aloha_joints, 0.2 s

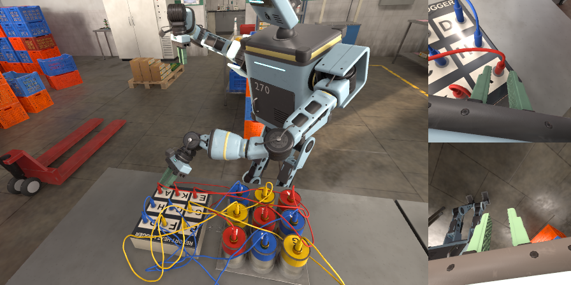R joints 143 75 -94 115 115 -115 46, 329 -387 438, 0 0 -100, 0 -100 0, 26. L joints 74 4 -72 63 15 -62 64, 674 12 106, 73 -2 -68, -2 -100 1, 26. Torso joints 491. Base. Camera 820 614 710, -44 -68 -58, -82 57 -4
[1.284, 0.078, -1.258, 1.093, 0.269, -1.081, 1.119, 0.23, 2.492, 1.302, -1.646, 2.014, 2.009, -2.001, 0.806, 0.24, 0.491, 0.000, 0.000, 0.000]

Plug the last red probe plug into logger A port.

[1.305, 0.154, -1.229, 1.316, 0.316, -1.250, 1.119, 0.24, 2.489, 1.302, -1.648, 2.014, 2.007, -2.000, 0.804, 0.24, 0.491, 0.000, 0.000, 0.000]
